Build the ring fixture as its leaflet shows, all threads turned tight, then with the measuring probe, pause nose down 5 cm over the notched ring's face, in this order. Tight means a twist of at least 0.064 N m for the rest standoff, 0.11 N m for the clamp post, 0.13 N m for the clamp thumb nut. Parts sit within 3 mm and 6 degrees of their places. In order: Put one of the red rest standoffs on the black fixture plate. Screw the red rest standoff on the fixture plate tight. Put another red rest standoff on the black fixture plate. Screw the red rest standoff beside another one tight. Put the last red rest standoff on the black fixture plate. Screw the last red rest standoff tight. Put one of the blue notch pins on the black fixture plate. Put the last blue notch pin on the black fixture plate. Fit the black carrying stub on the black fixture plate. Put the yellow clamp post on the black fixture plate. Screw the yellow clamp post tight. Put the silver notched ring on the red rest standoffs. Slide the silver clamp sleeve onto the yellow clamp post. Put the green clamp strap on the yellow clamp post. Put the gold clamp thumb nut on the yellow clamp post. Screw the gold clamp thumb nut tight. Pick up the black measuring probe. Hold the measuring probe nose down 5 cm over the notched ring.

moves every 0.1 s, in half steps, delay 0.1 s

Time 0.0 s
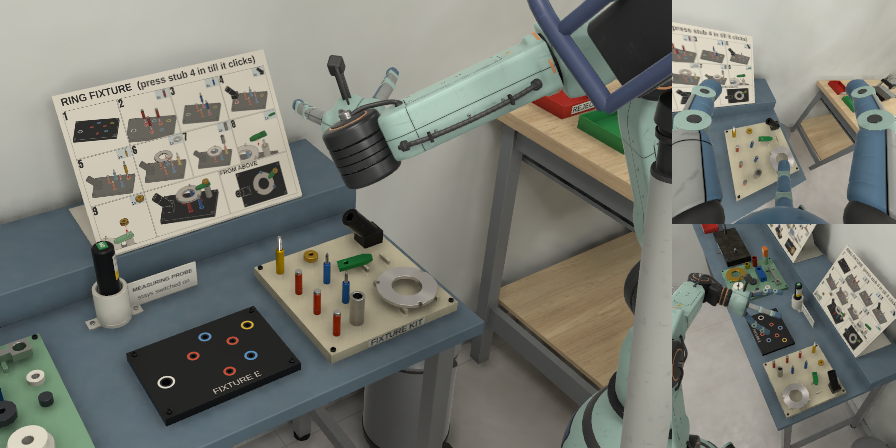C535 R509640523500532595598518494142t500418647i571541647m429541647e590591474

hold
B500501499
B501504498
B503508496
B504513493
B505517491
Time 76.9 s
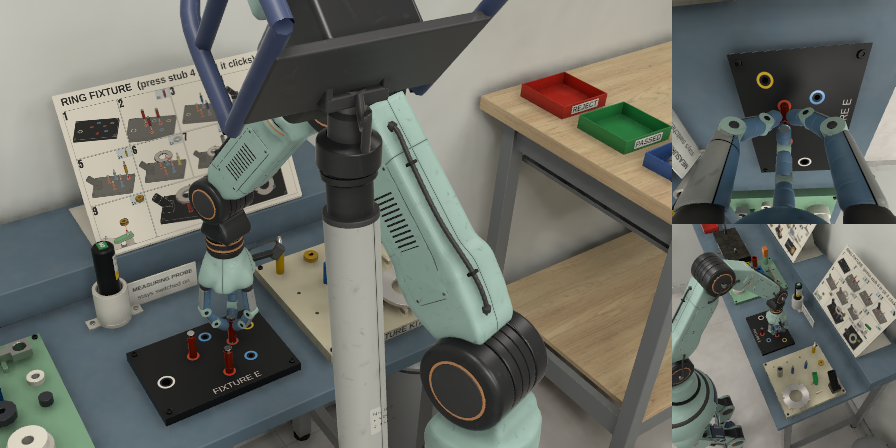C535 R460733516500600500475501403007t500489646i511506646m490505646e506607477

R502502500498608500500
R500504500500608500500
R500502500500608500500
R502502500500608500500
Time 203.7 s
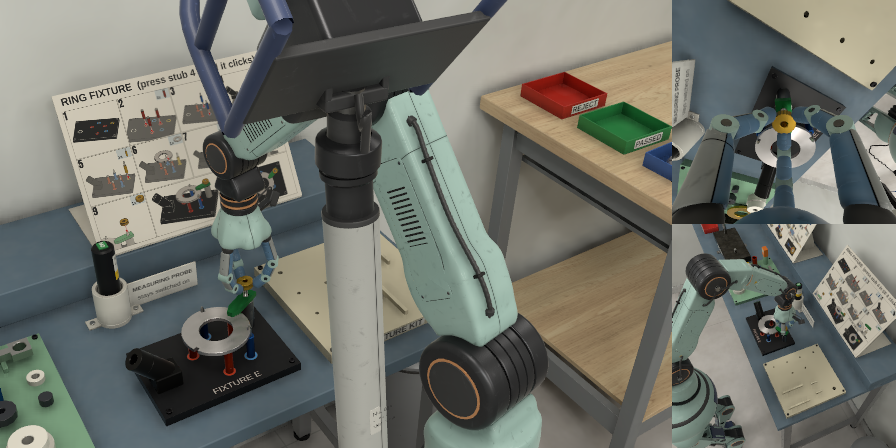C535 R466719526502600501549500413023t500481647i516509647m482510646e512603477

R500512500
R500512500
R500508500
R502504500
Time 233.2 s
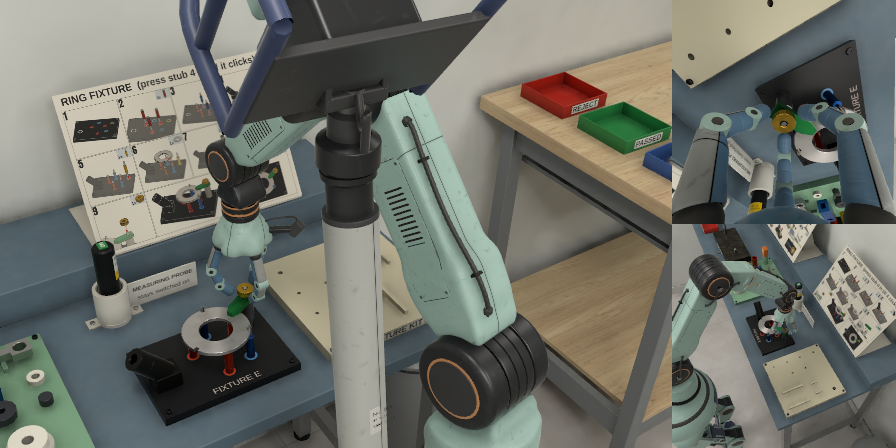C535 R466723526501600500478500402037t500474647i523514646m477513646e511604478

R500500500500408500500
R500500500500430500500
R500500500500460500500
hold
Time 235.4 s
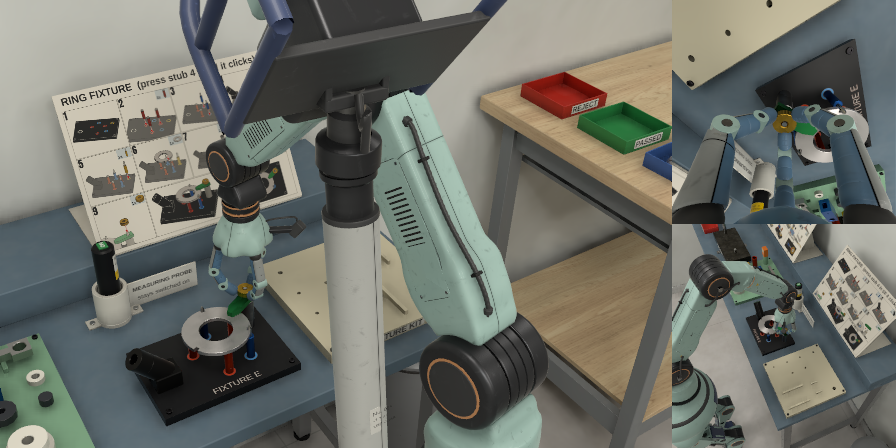C535 R466723526501600500440501420022t500482646i517509646m483511646e511604478

R498500500500606500500
R498500500500608500500m517488490
R498500500500608500500
R500498502500606500500i481492490
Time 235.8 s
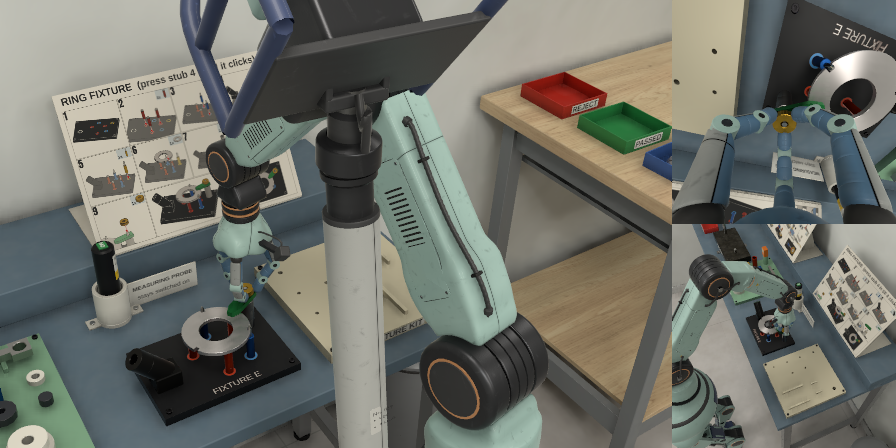C535 R466723526501600500401501488022t500482646i517509646m483511646e511604478

R500498502502606500500
R500500502502608500500
R500500502500608502500
R500498502500606502500
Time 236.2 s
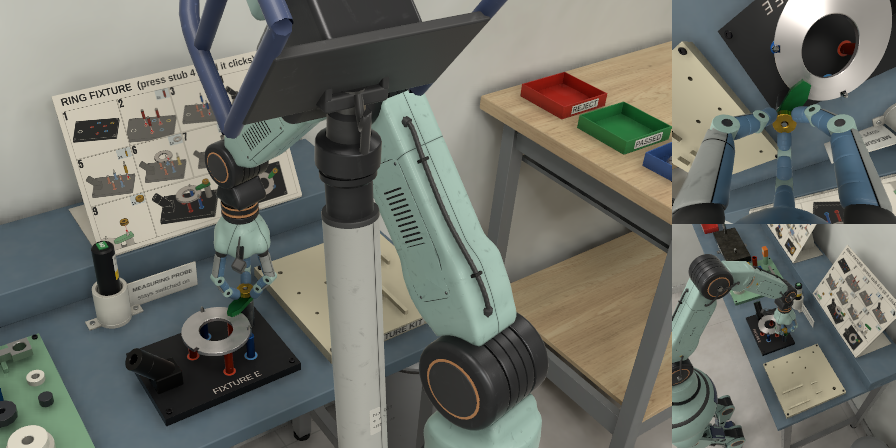C535 R466723526501600500423501563022t500482646i517509646m483511646e511604478

R500498502500606500500
R500500502500606500500
R502500502502606500500i481493490m517487490
R502498502502608500500
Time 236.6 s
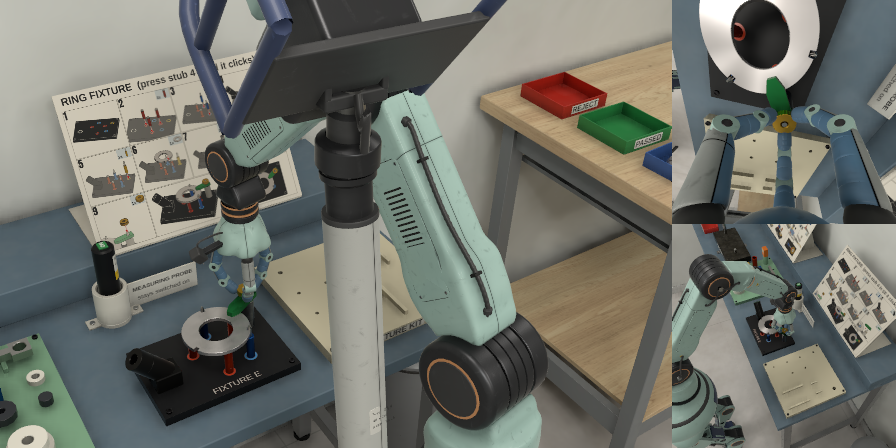C535 R465723526501600500492500600022t500482646i517509646m483511646e511604478

R502498502500606500500
R502500502500606500500
R502500502502596500500i480495489m516486490
R502498500502584500500
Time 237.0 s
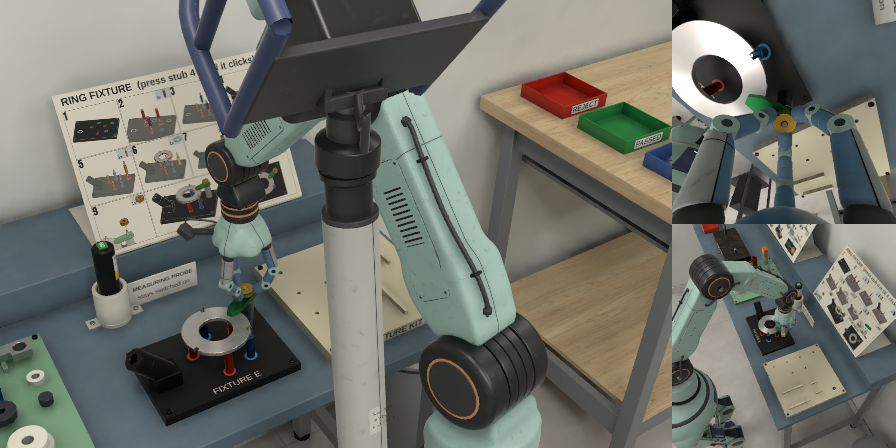C535 R465723526501600500565500576022t500482646i517508646m484511646e511604478

R502498500500572500500
R502500502500564500500i478496489m514485490
R502500502500554500500
R502498500500550500500m513483490
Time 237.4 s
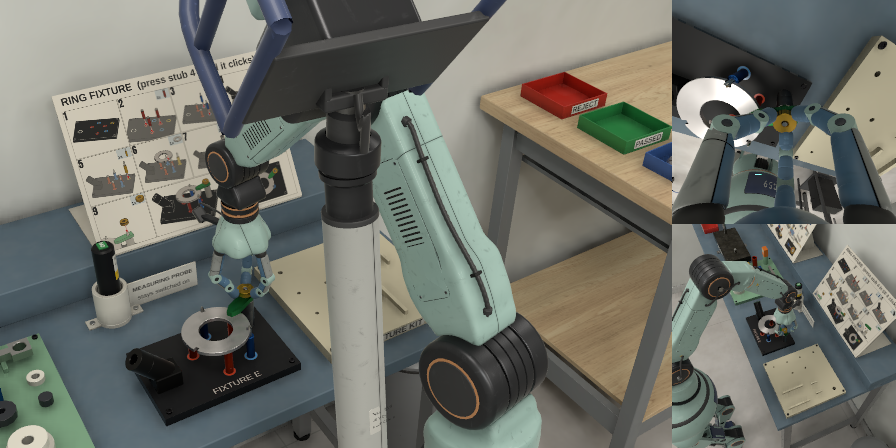C535 R465723526500600500594500534022t500482646i518508646m485512646e511604478

R502498500500548500500
R502498500500544500500i478498490m512481490
R502498500500542500500
R502498500500542498500i477499490m511480490
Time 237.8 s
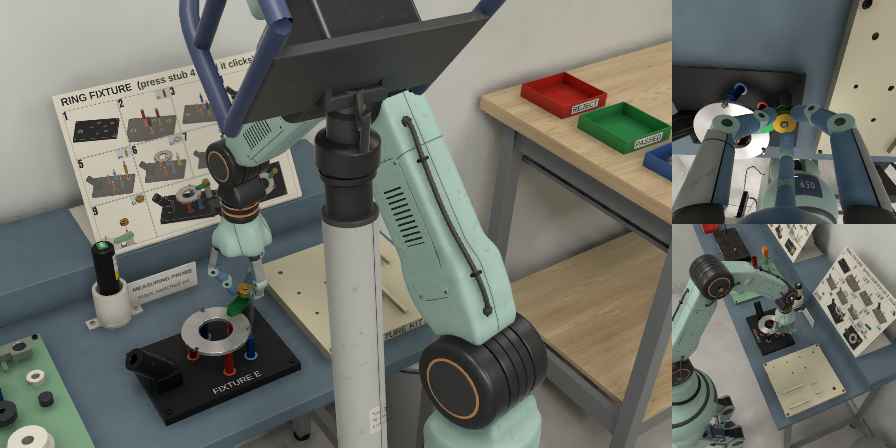C535 R465723526500600500600500500022t500482646i518507646m485513646e511604478

R502498500500544498500
R502498498500544500500i477500490m511479490
R502498498500544500500
R502500498500542500500i478502490m511478489
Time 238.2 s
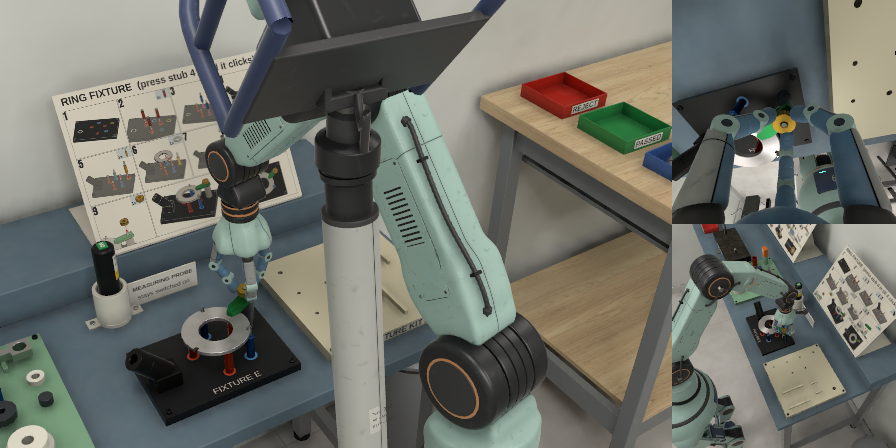C535 R466723526500600500595500469022t500481647i517508646m485513646e511604478

R500500498500536500500
R500500498500530500500i481496491m512481490
R500500500i485490492m513485491
R502500502500506498500t500516492i489485492m514494493
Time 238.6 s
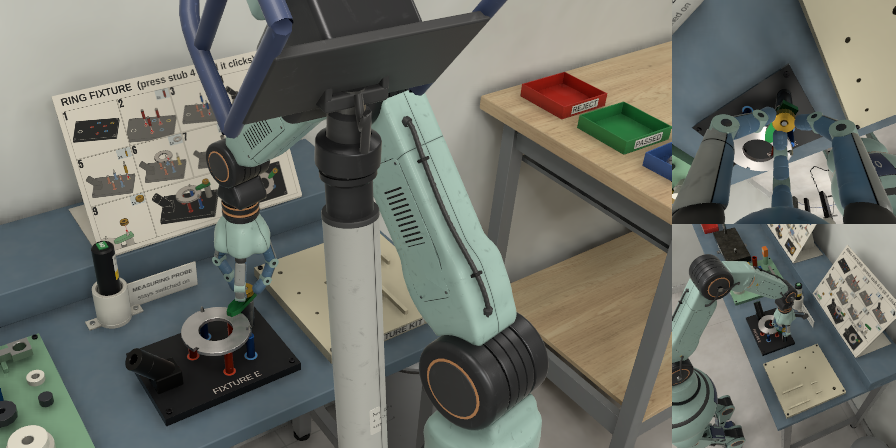C535 R465723526500600500585500447022t500481647i510517644m482500644e511604478

Ri489483492m515499494
hold
Rt500516493i489481491m516500494
hold
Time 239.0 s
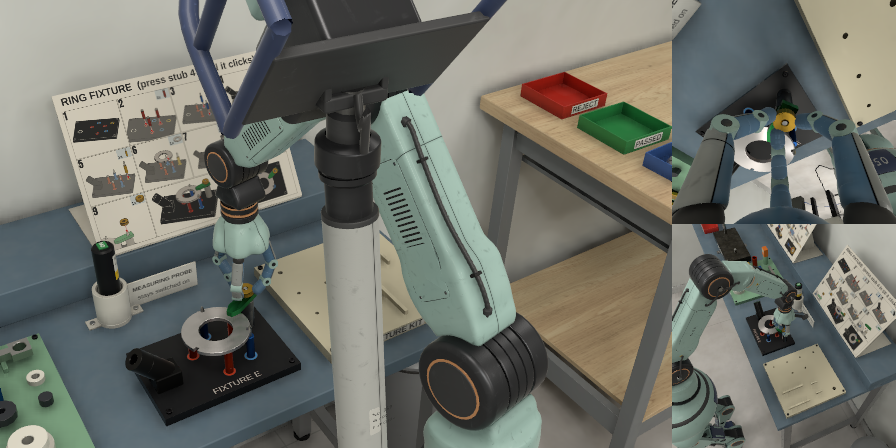C535 R465723526501600500584499446021t500481647i512516645m482501644e511604478

R504498503t500512495i489488493m512500496
R504492503t500504498i497495498m504500498
R502486502t500499500i501501500m499500500
R502480502t500497500i502502500m497501500
R502480502t500496500i504503500m496502500
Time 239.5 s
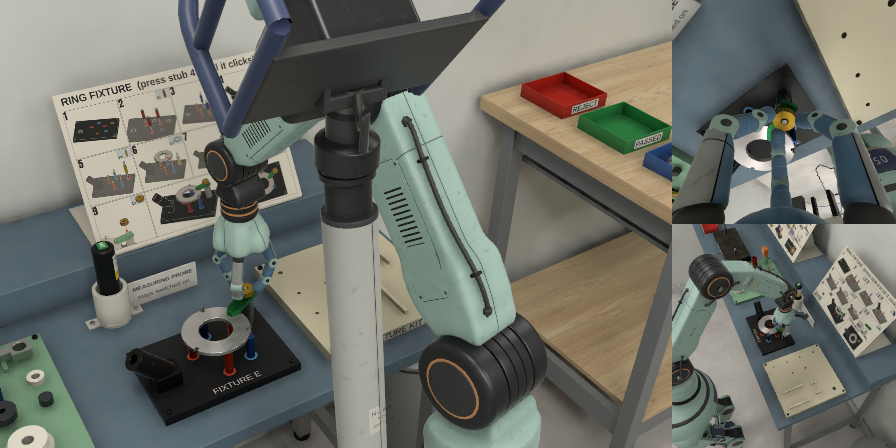C535 R465721526501600500584499445024t500480647i512516645m481502644e512603477

R502490500t500494500i507500501m496506501
R500496500i507497501m497508502
Ri506496501m499508502
hold
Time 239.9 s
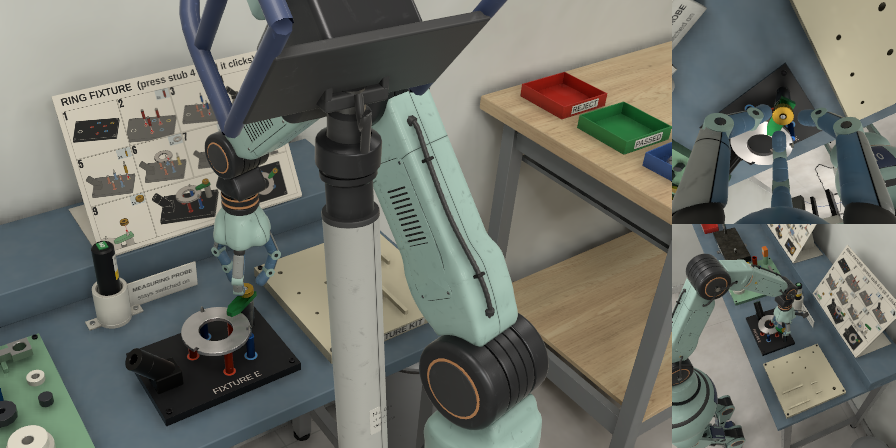C535 R466719526501600500584499446034t500474647i519516646m478508646e513603477

R500498500t500495500i507501501m495506501
R498486500502496502500t500490499i510504500m491507500
R492470501504492503500t500491500
R473446502510484503500
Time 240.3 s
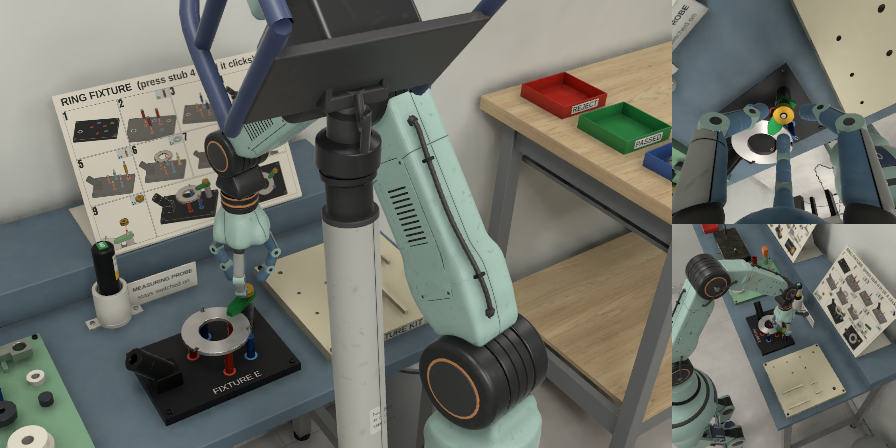C535 R465717526500600501585501447048t500467647i527516647m472516647e514602475

R447430506513474506500
R420438509515472508500
R399452512515472508500
R389468514513472510500
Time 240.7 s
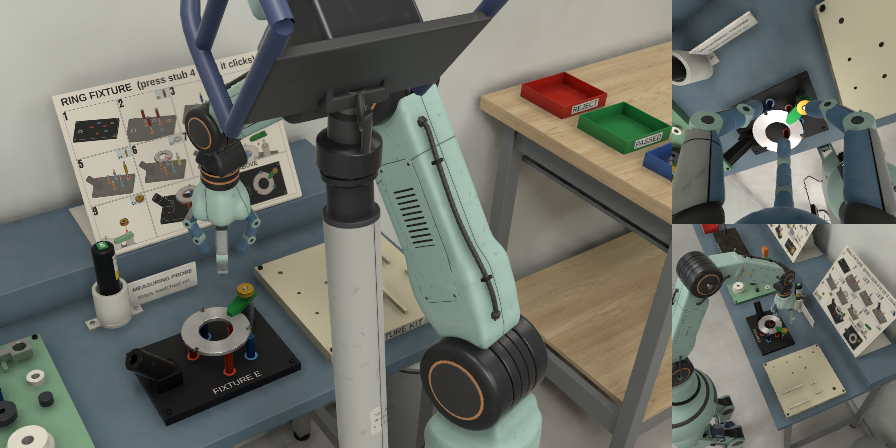C535 R452704528494599511593509464056t500464647i531518646m469518646e512601471

R383476515512470512500
R382484517512470512500
R383492515512470512500
R391498514512472514500
